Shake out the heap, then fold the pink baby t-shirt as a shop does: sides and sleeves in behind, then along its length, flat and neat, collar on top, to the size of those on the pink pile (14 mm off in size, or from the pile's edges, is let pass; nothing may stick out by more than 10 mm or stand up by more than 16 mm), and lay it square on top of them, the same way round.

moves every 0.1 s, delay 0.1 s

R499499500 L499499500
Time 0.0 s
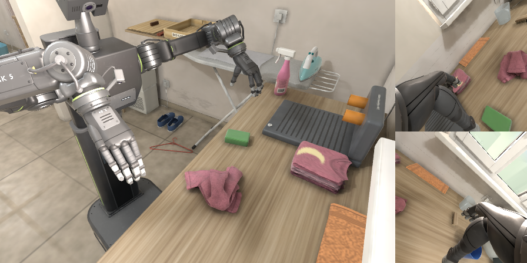C538 R469586338500600500570500429080t513490603i518589604m503589605r489590602l476588586e378560346 L543600439500600500429500571081t513510603i518411604m503410605r489410602l476412586e520581527

R500500502 L499500499500501500500
R501502504500501500500e502496502 L499501497500502500500m500501500r500501500
R503505508500503500500t500503501i500498501m500499500r500498500l500499501e504492504 L499502492500504500500t500497501i500502501r500502500l500501501
R506508513500504500500t500511503i500494502m500497501r500496500l500497502e507487506 L499504487500506500500t500489503i500506502m500503501r500504500l500503502
R510511518500506500500t500502500i500499500m500499500e512483508 L500507482500509500500t500498500i500501500m500501500
R513514522500507500500t500515503i500492502m500494500r500496500l500497502e516481510 L500509477500512500500t500485503i500508502m500506500r500504500l500503502
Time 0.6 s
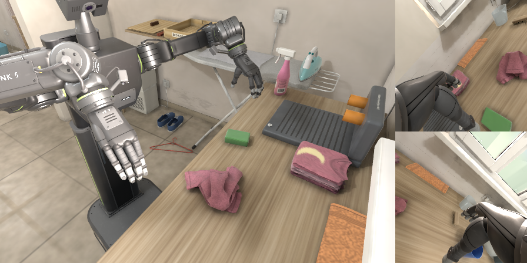C538 R470588340500600500568500427080t513493604i518587605m503588605r490588602l476587586e379558347 L543601437500600500432499574081t513507604i518413605m503412605r490412602l476413586e521581526

R516518527500509500500t500500499i500500499m500499500r500498500l500499501e522478514 L500511472500515500500t500500499i500500499m500501500l500501501
R518520530500510499500t500500499i500500499r500497500l500498501e526474518 L500512468499516499500t500499501i500499500r500504500l500503501
R519523533500511499500t500507501i500499500m500498500r500497500l500498501e531471523 L500514465499518499500t500489501i500502500m500503500
R520524535500511500500t500497499i500505498m500498499l500498501e536470528 L499515463499519499500t500503499i500496499m500502500l500502501
R520526535500512500500t500500499i500501498m500496499r500495500l500496502e541475529 L499517461499520500500t500502499i500502499m500504500r500505500l500502501
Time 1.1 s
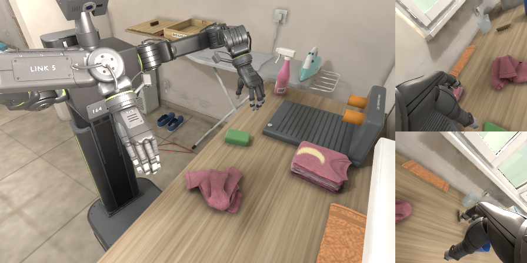C538 R477595351500600500559500419070t513500605i517579607m503586606r490583602l476582589e388548353 L544605425500600501449499586070t513499606i518419607m503415606r490418602l477420590e524579518

R521527536500512500500i500499498m500495500r500495500e544478532 L499517459499520500500t500505498i500500499m500505500r500505500
R521528535500513500500t500501499i500495498m500494500r500495500l500496502e546485532 L499518458499520500500t500500499i500507499m500504500r500505500l500503501
R520528535500512500500t500504499i500499499m500494500r500495500l501497501e546493529 L498519459499520499500t500498499i500502499m500504499r500504500l500503501
R519528534499512500500t500505500i500496500m500495500r500495500l501496501e544501525 L497519460499519499500t500497500i500503500m500504500r500505500l500503501
R517528532500511499500t500506500i500495500m500495500r500496500l500496501e542506522 L496519461499518499500t500496500i500504500m500505500r500504500l500503501
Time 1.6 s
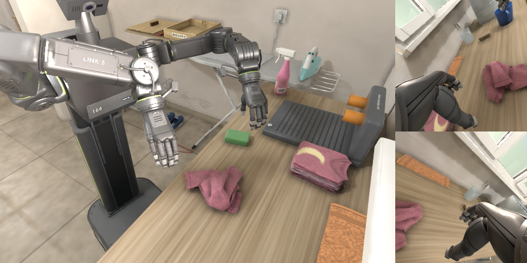C538 R486607366500600500544500410062t513501604i517576605m503577605r490576602l477577591e405540366 L544613408500600501475499597064t513499605i517424606m503421605r490424602l477423591e528580504

R515528529500511499500t500506500m500495500r500496500l500496500 L495519464499517500500t500495500m500505500r500504500l500504500
R513526525500510499500t500504500i500499500m500499500r500496500l500497500 L494518467499515500500m500505500r500503500
R511526522500509500500t501517499i500492500m500495500l500498500 L493519469499513500500t500496500i500504500m500505500r500503500l500503500
R509526520500508500500t500502500i500497500m500497500r500498500l500499500 L491520471499512499500t500496500i500504500m500505500l500502500
R507527519500508500500t500501500i500497500m500495500r500498500l500498500 L490522471500512499500t500496500i500504500m500504500r500503500l500502500
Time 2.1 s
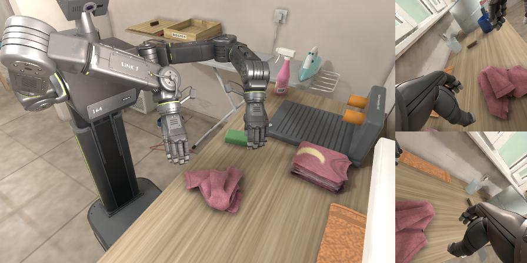C538 R493618377500600500530500405047t513511604i517570605m503572605r490569602l477571592e421543374 L543621394499600500498500600052t513494605i517428606m504429605r490430602l477429592e530583490

R507529518500508499500t499497500i500499500m500499500r500499500l500500499e526523506 L489524471500512499500t500498500i500501500m500501500l500502500
R507531517500508499500i500499500r500497500l500498500e526530500 L488526471500511500500t501486498i500507499m500504499r500503500l500502500
R506532516500508499500t500507500i500496500m500499500r500497500l500497500e525535497 L488529471499511500500t500498500i500503500m500503500l500502500
R506532516500507500500t500501500i500498500m500497500e524533500 L487529472499510500500t500494500i500503500r500502500l500502500
R505531515500507500500t500507500i500496500m500498500r500498500l500497500e522528506 L488528474499510499500t500489498i500507499m500505499r500502500l500502500
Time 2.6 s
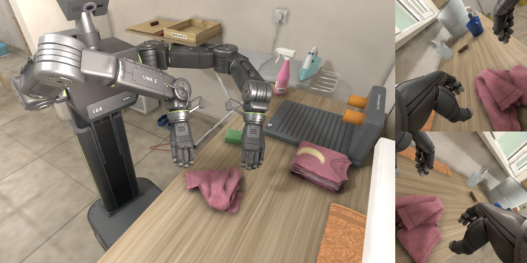C538 R496630385500600500518500402040t513514604i517566605m504568605r490566602l477568592e432552377 L539631382499600500515500599036t513483604i517436605m504435605r490434602l477432592e529588477

R504528514500506500500t501513498i500492499m500495500 L488525477500509499500t499500500i500501500m500501500
R503524512500505499500t500499500i500499500m500499500 L489522480500508499500m500501500l500501500
R502519509500504499500m500498500r500499500 L491518484500506499500i500497501r500501500l500501500
R501514506500503499500 L493513488500504500500
R500508504 L495508492
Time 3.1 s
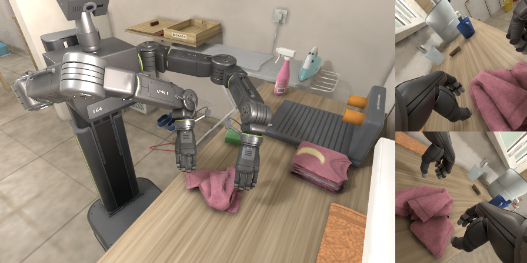C538 R499642390500600500510500400031t513519604i517561605m504564605r490564602l477566592e439561380 L536642372500600500527500596034t512484604i517437605m504437605r490436602l477434592e526594466

R499504502500501500500
R499501501 Lt501500500
hold
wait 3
R498499500 L497498501
R497498500
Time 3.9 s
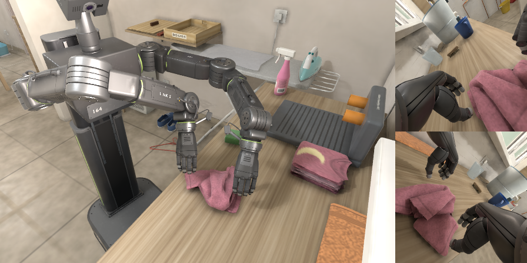C538 R499644391500600499508500400034t513516604i517563605m504563605r490564602l477565592e441563381 L535644370500600500529500596035t513485604i517436606m504437605r490436602l477435592e525596464

hold
hold
L498499500
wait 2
R499503500 L499503500
R499508500 L500507500
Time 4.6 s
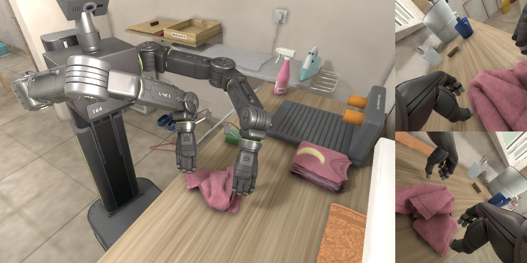C538 R499644391500600499508500400034t513516604i517563605m504563605r490564602l477565592e440563380 L534644370500600500529500596035t513485604i517436606m504437605r490436602l477435592e525596464

R499515500 L502514500
R499519500 L504519499
R498521500e505518497 L504521499
R498520500e505519496 L503520499
R498518500 L500518500500501499500
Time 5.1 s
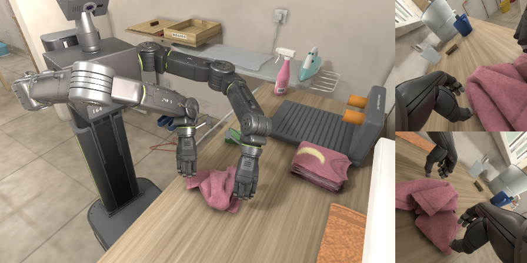C538 R499650391500600500508500400034t513516604i517563605m504563605r490564602l477565592e442567380 L536650370499600500529500596035t513485604i517436606m504437605r490436602l477435592e525599463

R498515500 L498515501
R498513500 L496513501
R499512500 L496512502
R499511500 L495510502
R499509500e501512497 L495509502
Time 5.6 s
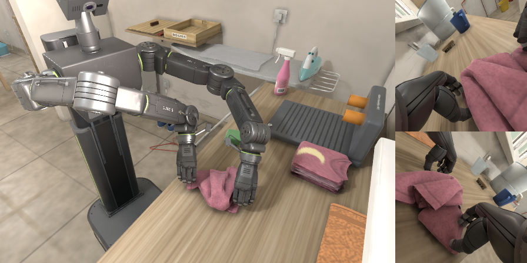C538 R499656391500600500508500400034t513516604i517563605m504563605r490564602l477565592e443572380 L536656370500600500530500595035t513485604i517436606m504437605r490436602l477435592e524602462

R498507500e501510497 L495507501e499501500
R498505500i500501500
L498502500
L498502500500500500500
hold
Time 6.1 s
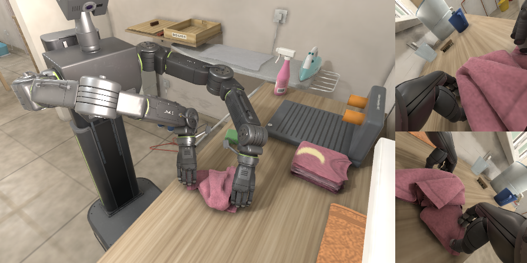C538 R499658391500600499508499400034t513516604i517562605m504563605r490564602l477565592e444574379 L535659370500600500530500595035t513485604i517437606m504437605r490436602l477435592e524603462

Ri501502501
Li501500499
hold
Rt500505499i500499500m500499500r500495500l500495500 Lt500495500i501503500m500501500r500505500l500505500
Rt501518496i499492499m500495499r500494500l500494500 Lt501482496i500510499m500504499r500506500l500506500
Rt503529491i499486497m500492498 Lt503469490i499517497m500508498
Rt503526490i499485496m500492498r500497500l500497500 Lt503470488i499518495m500509498r500504500l500504500
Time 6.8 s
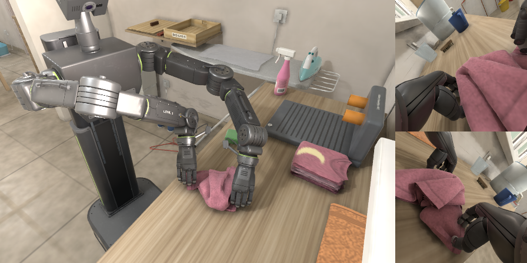C538 R499658391501600498508498400021t513526602i517560605m504560604r490559602l477561592e444575379 L535659370500600500530500595020t513474603i518442605m504440604r490441602l477439592e524603462

Rt502521491i500484496m500491498r500496500l500496500 Lt502482492i500513496m500508499r500505500l500505500
Rt500506498i500491498m500495499r500495500l500495500 Lt500496499i500507498r500506500l500506500
Rt500499502i500494500m500499501r500495500l500495500 Lt500501502i500505500m500502501r500505500l500505500
Rt500497502m500500501r500495500l500495500 Lt499503503i500504500r500505500l500505500
Rt499494503i500496500m500500501 Lt499505503i500503500
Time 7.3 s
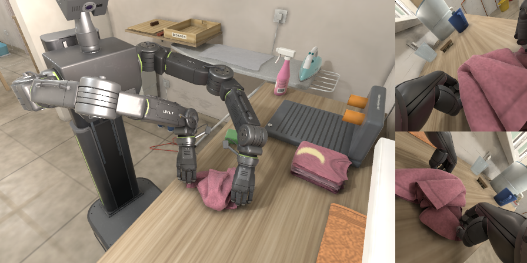C538 R499659391500600499508499400000t514541599i517553604m504552603r490553602l477554592e444575379 L535659370500600500530500595001t514461600i517449604m504448604r490448602l476447592e524603462

Rt500500501i500493499m500498500r500497500l500497500 Lt500502501i500504499m500502500r500504500l500504500
Rt500501500i500494499 Lt500502501i500502500m500501501
Rt502512495i500490497m500496499r500498500l500498500 Lt500495499i500505499m500502500
Rt503520489i499485494m500494498 Lt501487495i499509497m500504499r500501500
Rt505527482i499480491m500491497r500498500 Lt503476486i499516493m500508497r500501500l501501500
Rt505529480i499478490m500491497l500499500 Lt504472482i499519491m500510496r500502500l501502500
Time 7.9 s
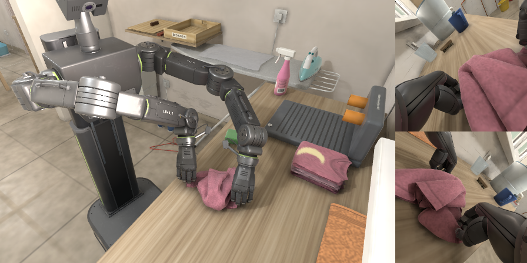C538 R499659391500600499508499400000t514538600i518550604m503549603r490548602l477550592e444575379 L535659370500600500530500595000t514464602i517451604m504450604r490453602l476451592e524603462

R498503501t506529479m501491496r500498500l500498500 Lt506469478i499522489m500510496
Rt506529479i500476489m501491496 Lt506469477i499523488r500502500l500502500
Rt506529479m501490496r500498500l500498500 L499500500t506469477i498524488m501509496r500502500l500502500
Rt506529478i499475488l500498500 Lt506473480i497525488r500502500l500502500
Rt506530478r500498500 Lr500502500
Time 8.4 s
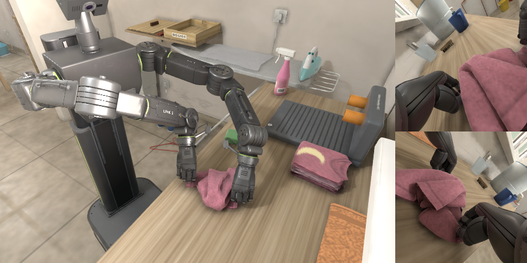C538 R499658391500600499508499400000t513540600i517551605m503548604r490546602l476547592e444574379 L535659370500600500530500595000t512456598i519451605m503458602r490456602l477454592e524603463

Ri499474488m501489495 L499501500i497526487m501506497r500502500l500502500
R499503501l501499500 Lt507473480i497527486
Rr500499500 Lm501507497
Rt506530477i498474487m500488494r500499500l500498500 L499501500r500501500l500501500
R499501500 L499499500t507473479i497528486
R499498500r500499500 L499496500r500501500l500501500
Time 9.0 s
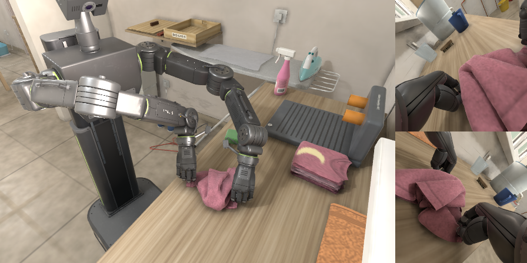C538 R499658391500600499508499400000t513542600i518550605m503547604r490543602l477545592e444574379 L535659370500600500530500595000t512455599i519450606m503458602r490458602l477457592e524603462

R499493499501499500500i498473486 L499491500500499500500m501507496
R498487499r500499500e496490498 L499485501t507472478r500501500
R498481498501498500500t506530477e495485499 L498479501500498500500i497528485m500508496
R497476498e494482499 L498475502
R497474498500498500500e493483498 L498474502500498500500
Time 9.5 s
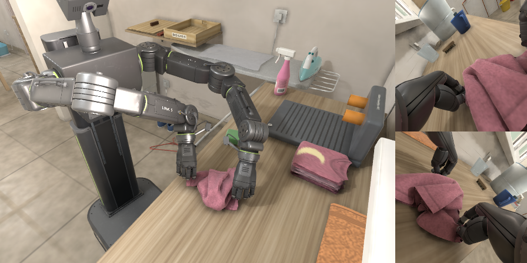C538 R499654390500600500509500400000t513542600i518550606m502546604r490542602l476544592e443571378 L535654371500600500529500596000t513456600i519451606m504459602r490459602l477458592e525601464

R497473496500498500500l500499500e492482498 L498473501500498500500i497529485l500501500
R497473494499497500500 L499473502500496500500
R496473492499495500500 L500472504499495500500i497529485r500501500
R495470488498494500500i498472486 L501470507498493501500
R493468485497492500500 L501467509497491501500t507471477
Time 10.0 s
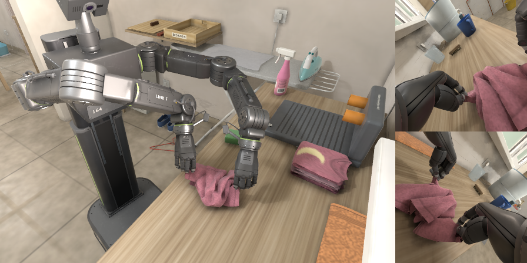C538 R498643388500600499514499401000t513542600i518550606m502546604r490542602l476543592e439563377 L535643371500600499524501597000t512455600i519451606m503460602r490460602l477459592e526595466

R491466480496490499500t506530477m503489494e488487492 L502465511496489501500e506481519
R490464478495488499500r500499500e474477485 L503464512495487501500
R490462475495487498500m501488494e470476484 L503463513494486501500i497530484
R489461474494486498500e467476484 L504462515494485500500m501507496
R489461473494486498500e466478485 L503461515494485500500l500501500
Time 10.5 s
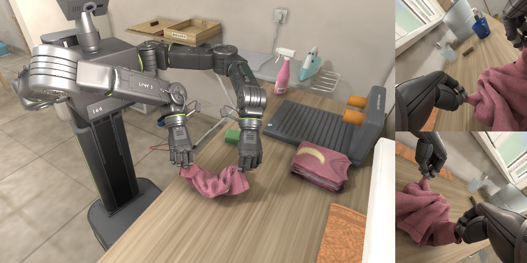C538 R495629379502600493529493405000t515543600i518551606m503545604r490541602l476543592e429554372 L537629376500600493507507599000t512455600i519451606m503460602r490461602l477459592e529588475

R490462473494486498500t505530477i498470485l501499500 L503461515494485500500
R491462474494486498500m503491495 L502462514494485500500
R492462475494487497500 L501462513494486500500
R493462477494487497500m502490495r500499500 L501462512494487499500
R494461477494488496500i497468484e467488491 L500461512493487499500
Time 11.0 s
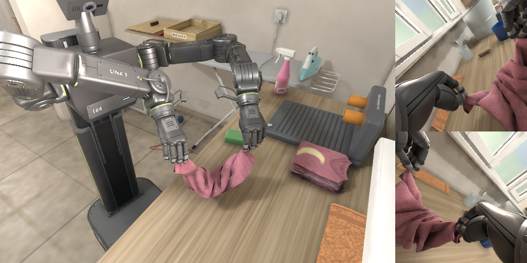C538 R492613368508599486547484413000t515545600i519552607m503544604r490541602l477542592e415546365 L539613381503599484486516598000t512455599i519451606m503460602r490461602l477460592e529580485

R494459478494487496500e466489492 L499459513493487499500
R495457477493487495500t504529477l500499500e465491492 L498457513493486498500
R495455476493486495500m503491495e465494491 L498455513492486498500
R495455476493486495500e465497490 L498454513492486497500
R495455476494486494500i497467483r500499500l500499500e467499490 L498455513492486497500t507472478
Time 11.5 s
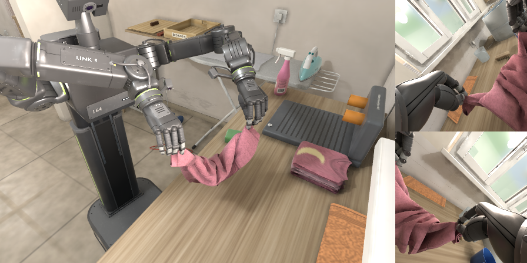C538 R491596359517596479561473425000t516546600i519553607m502541603r490540602l477541592e400541362 L539596386509596475468527591000t512454599i519451606m503460602r490461602l477460592e528574492

R496456477494487494500e469501491 L497456513493486497500
R497459478494488494500e473502492 L497459512493487496500r500501500
R497462479494488494500e476504493 L497462511494488496500
R497466482495490494500e480504494 L497467509494490496500m501508496
R498471485496491495500 L498471508495492497500
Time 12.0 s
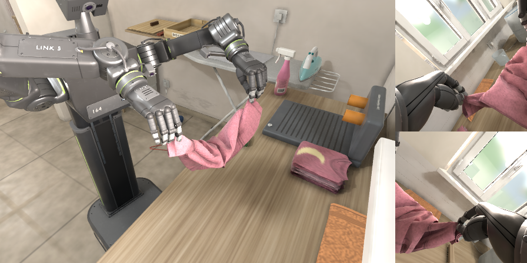C538 R491579349528593476571463440000t515546600i518553607m502541603r490539602l477541592e388541358 L539579391519593468453537580000t512453599i519451607m503460603r490461602l477460592e526568497

R498478489497493496500i497466483 L498478506496494498500
R498485492 L498484505498496499500i496530484
R499492496 L498491503499497499500
R499496499500499499500t504529477
R499498500
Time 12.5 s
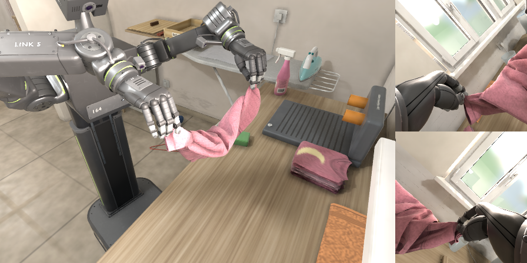C538 R490572345534591475574458447000t516546600i519553607m502541603r490539602l477541592e383542357 L539571393524591465448542575000t513453599i520451607m505460603r490461602l477460592e525566497

hold
Rm502492495
Rt504529476
Rm501491495
hold
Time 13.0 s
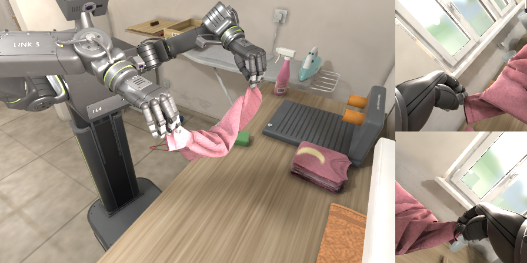C538 R491572345534591475574458447000t518547600i520553608m506542604r490539602l477541592e382543357 L539571393524591465448542574000t513453599i520451607m505460603r490461602l477460592e525565497

hold
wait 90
R499497501 Lt506474479
R500495502499500499500 L498500500500501500500t504481487i496524489m499504497r500498500l500498500
R501492503499500498500 L497501499t501503500i497508496m499494501r499491500l499491501
R502489504498500498500 L497502498500502500500t500513505i498503499m500493503r500492500l500494500
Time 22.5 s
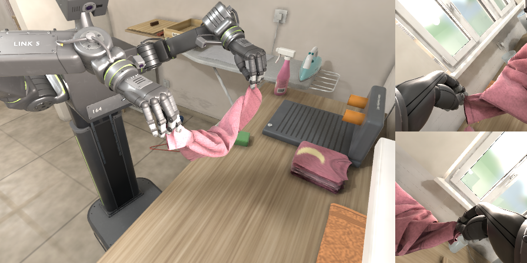C538 R491571345535590475573457447000t518547600i519554608m505541604r490539602l477541592e383542357 L538572393524591465449542575000t513453599i520451607m504461602r490460602l477459592e525565497

R502487505498500497500 L497502498500502500500t500522506i498497499m500488503r500491500l500489500
R503485506498499497500 L497502499500503500500i498501499m500493503r500496500l501496499
R504485507497499496500 L499503502500504500500t501530506i497496498m500488502r500492500l500494500
R504484507497499495500 L501504506500505500500t500510502i499500499m500497501r500498500l500498500
R505483508496499494500e503494505 L504505511499507500500t500504500i500494500m500493500r500493500l500493500
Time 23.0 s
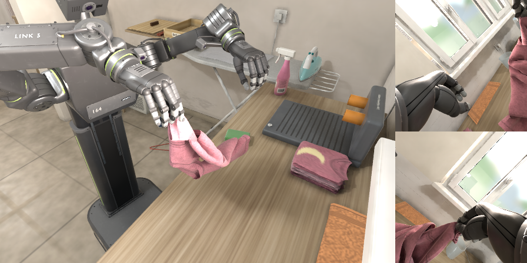C538 R493565347539588472572452449000t518547600i519554608m505541604r490539602l477541592e383541358 L538573392522591465451542577016t513478605i517448605m504449605r489448602l477447592e526566497

R505481510496499494500 L507505515499509500500t500497499i501498500m500497500r500497500l500496500
R506480511495499493500 L508506518500510500500t500503499i501492500m500492500r500492500l500492500
R506480511495498493500 L508507519500511500500t500500499i500498500m500498500r500498500l500498500
R506481510495498493500 L507508518500512500500t500505500i500494500m500494500r500494500l500494500
R506483510495498493500 L506509517500512500500t500502500i500498500m500498500r500498500l500498500
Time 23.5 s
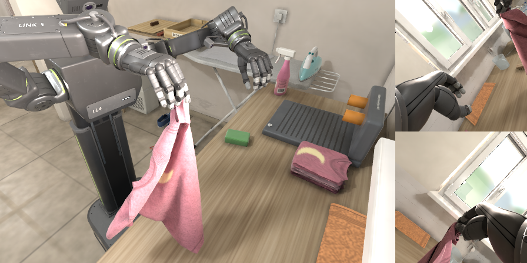C538 R496558351547582468568443454000t518547600i519554608m505541604r490539602l477541592e384539360 L541576398518591461462542582024t513479604i518442605m504442605r489442602l476440592e526571505

R505485510496498493500 L504512515500511500500t500507500i500493500m500493500r500493500l501493500
R505486510496498493500 L501514513500511500500t500502500i500498500m500498500r500498500l501498500
R506487510496498493500 L499518512500512500500t500507500i500494500m500493500r500494500l500494500
R506488510496498493500 L498521512500513500500t500502500i500498500m500498500r500498500l500498500
R506489510496498493500 L498525512500513500500t500507500i500493500m500493500r500493500l500493500
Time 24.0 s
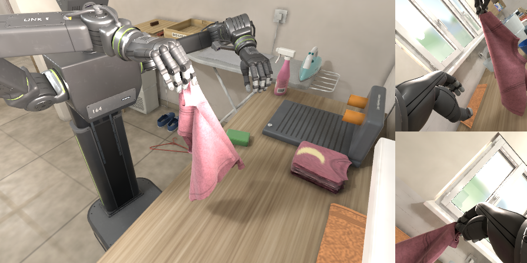C538 R499552355555575465563434459000t518547600i519554608m505540604r490539602l477541592e385538361 L542582404511591459477542588038t513486604i518435605m504435605r489435602l477433592e526576512

R506489510496498493500e506498503 L497527512500513500500t500502500i500498500m500499500r500498500l500498500
R506489510496498493500 L497527512500512500500t500507500i500494500m500494500r500494500l500494500
R506490510496498494500 L497527511500512500500t500502500i500499500m500498500r500499500l500499500
R505491508496498495500 L497525510500511500500t500507500i500494500m500493500r500494500l501497500
R504493507497498495500 L497522508500509500500t500510500i500490500m500490500r500490500l500493498e498505506
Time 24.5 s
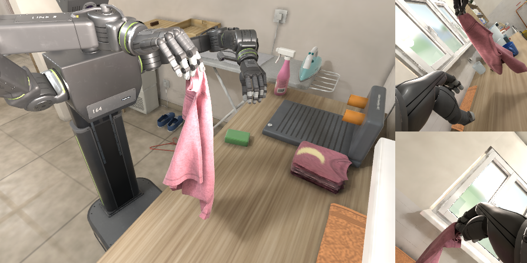C538 R502547359563568462558427465000t518547600i519554608m505540603r490539602l477541592e387537362 L541593408504591458493542590050t513492605i518430605m504429605r489429602l477427592e525583518

R502494505498499496500 L497516506500507500500e498503506
R501496504499499497500 L497511504500505500500l500494498
hold
hold
hold
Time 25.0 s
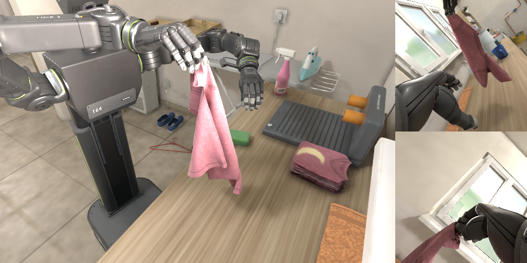C538 R504545360566564462556424467000t518547600i519554608m505540603r490539602l477541592e389538362 L541599410500590457500543590069t513502605i518420605m504420605r489419602l477419589e524585520

hold
hold
hold
hold
hold
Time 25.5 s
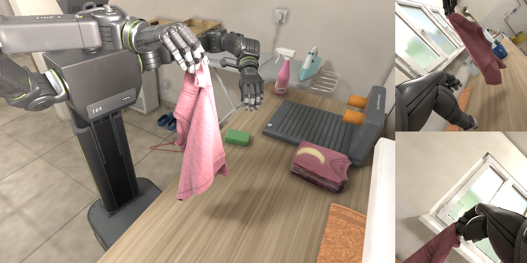C538 R504545360566564462556423467000t518547600i519554608m505540603r490539602l477541592e389538362 L541599411500591457500543591070t513502604i518420605m504420605r489419602l477419589e524585520

hold
hold
hold
hold
hold
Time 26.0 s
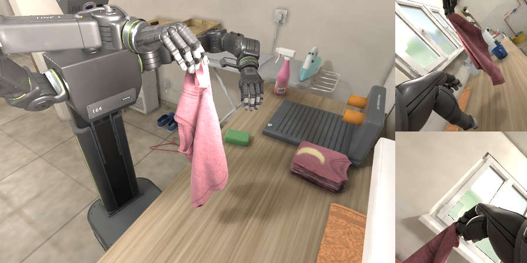C538 R504545360566564462556423467000t518547600i519554608m505540603r490539602l477541592e389538362 L541599410500591457500543591070t513502604i518420605m504420605r489419602l477419589e524585520

hold
hold
hold
hold
hold
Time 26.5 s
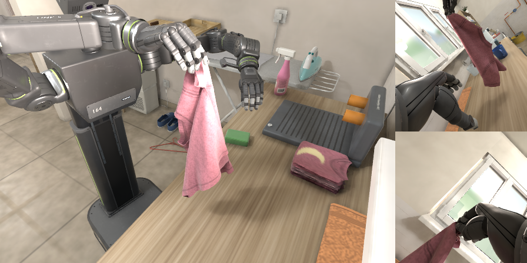C538 R504545360566564462556424467000t518547600i519554608m505540603r490539602l477541592e389538362 L541599410500591457500543591070t513502604i518420605m504420605r489419602l477419589e524585520

hold
hold
hold
hold
hold
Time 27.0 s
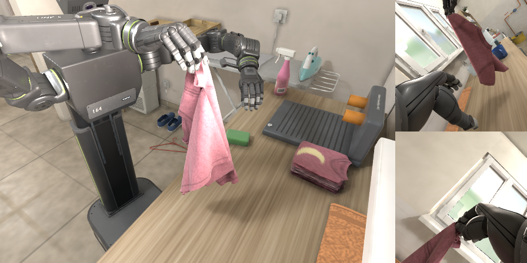C538 R504545360566564462556423467000t518547600i519554608m505540603r490539602l477541592e389538362 L541599410500591457500543591070t513502604i518420605m504420605r489419602l477419589e524585520

hold
hold
hold
hold
hold
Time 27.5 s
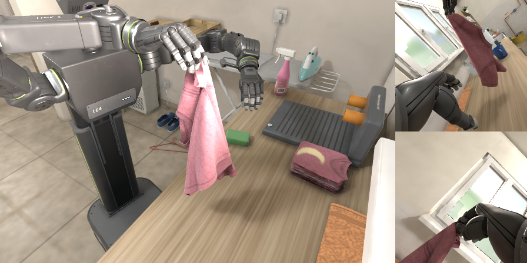C538 R504545360566564462556423467000t518547600i519554608m505540603r490539602l477541592e389538362 L541599410500591457500543591070t513502604i518420605m504420605r489419602l477419589e524585520

hold
hold
hold
hold
hold
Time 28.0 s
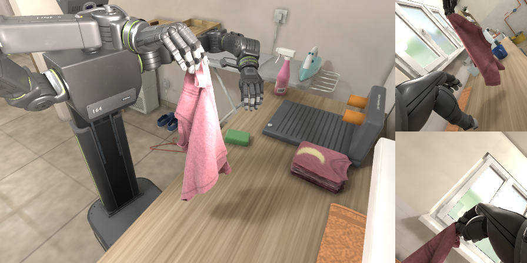C538 R504545360566564462556424467000t518547600i519554608m505540603r490539602l477541592e389538362 L541599410500591458500542591070t513502604i518420605m504420605r489419602l477419589e524585520

hold
hold
hold
hold
hold
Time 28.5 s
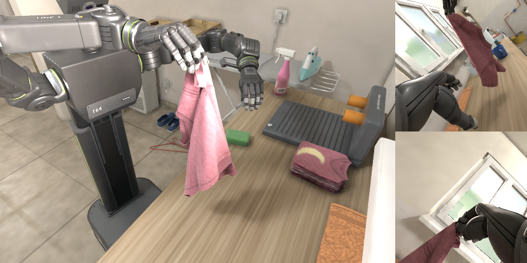C538 R504545360566564462556423467000t518547600i519554608m505540603r490539602l477541592e389538362 L541599410500591457500543591070t513502604i518420605m504420605r489419602l477419589e524585520

hold
hold
hold
hold
hold
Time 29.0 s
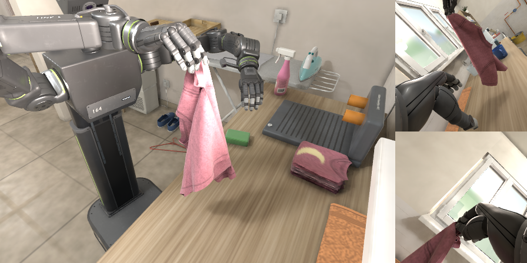C538 R504545360566564462556424467000t518547600i519554608m505540603r490539602l477541592e389538362 L541599410500591457500543591070t513502604i518420605m504420605r489419602l477419589e524585520

hold
hold
hold
hold
hold
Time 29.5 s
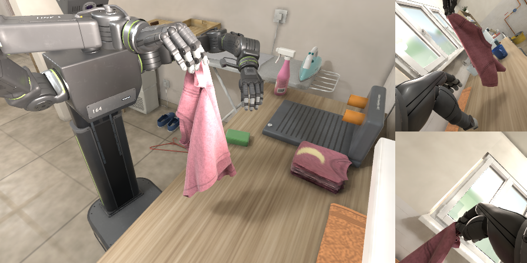C538 R504545360566564462556424467000t518547600i519554608m505539603r490539602l477541592e389538362 L541599410500591457500543591070t513502604i518420605m504420605r489419602l477419589e524585520

hold
hold
hold
hold
hold
hold
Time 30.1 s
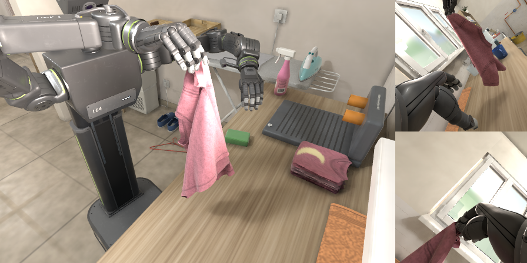C538 R504545360566564462556423467000t518547600i519554608m505539603r490539602l477541592e389538362 L541599410500591457500543591070t513502604i518420605m504420605r489419602l477419589e524585520

hold
hold
hold
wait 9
L498500500
R498499500499501500500 L497501500499499501500
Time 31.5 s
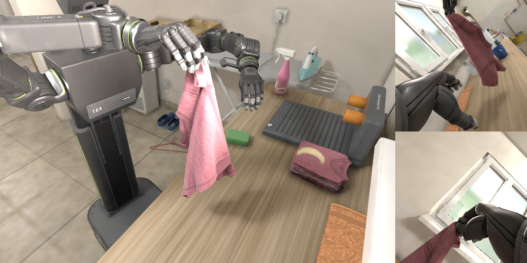C538 R504545360566564462556424467000t518547600i519554608m505539603r490539602l477541592e389538362 L541599410500591457500543591070t513502604i518420605m504420605r489419602l477419589e524585520

R498499500499502500500 L495502500499498503500
R498499500500503500500 L494503500498496505500
R498499500500504500500 L492504499497495506500
R498499500500504499500 L491505499496494507500
R498499500500505499500 L489506499495493509500
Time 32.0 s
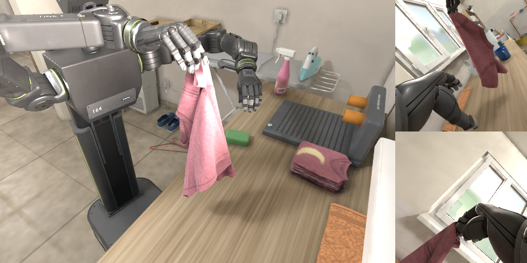C538 R504545360565564459555423466000t518547600i519554608m505539603r490539602l477541592e390537362 L539600410497589455494545589070t513502604i518420605m504420605r489419602l477419589e523585522

R498499500500506500500 L488508499494493510500
R498499501500507500500 L487509498494492511500
R499499501500507500500 L487510498493491512500t500499500i500501500r500501500
R499499500500507500500 L486509498493490513500m500501500
R499500500500508500500 L486510497492490513500m500500499l499500500
